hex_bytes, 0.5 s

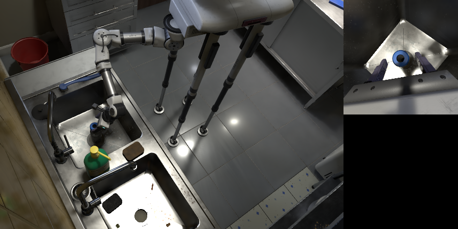R -195 1423 715, -54 84 6, 10 -1 100, 76. Base. Camera 1629, 13 86 49, 99 -15 0

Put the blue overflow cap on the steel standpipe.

7948893188D484F6BC4FC800800800
